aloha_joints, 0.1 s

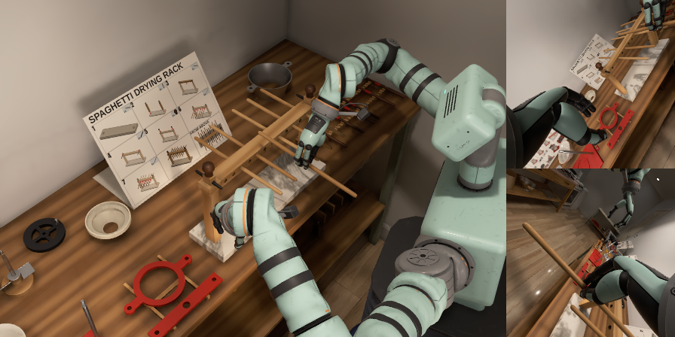R joints 95 52 -52 116 118 -78 36, 405 16 319, 3 8 -100, 26 96 9, 5, tips 12 33 104, 17 51 107, 3 50 107. L joints 79 104 -39 109 140 -90 31, 440 331 386, 0 0 -100, -87 50 0, 35, tips 12 -16 105, 18 -63 105, 4 -63 105. Torso joints 223. Base. Camera 115 905 1250, 30 -63 -72, -90 -44 1
[1.385, 1.811, -0.675, 1.904, 2.446, -1.562, 0.544, 0.43, 0.012, -0.016, 0.105, 0.018, -0.063, 0.105, 0.004, -0.063, 0.105, 1.663, 0.901, -0.903, 2.024, 2.052, -1.358, 0.627, 0.06, 0.012, 0.033, 0.104, 0.017, 0.051, 0.107, 0.003, 0.050, 0.107, 0.223, 0.000, 0.000, 0.000]

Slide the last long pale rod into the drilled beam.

[1.384, 1.812, -0.675, 1.905, 2.448, -1.560, 0.543, 0.43, 0.012, -0.015, 0.104, 0.018, -0.063, 0.106, 0.003, -0.063, 0.106, 1.670, 0.753, -0.969, 1.965, 1.917, -1.316, 0.659, 0.00, 0.012, 0.042, 0.102, 0.017, 0.047, 0.106, 0.004, 0.045, 0.105, 0.223, 0.000, 0.000, 0.000]
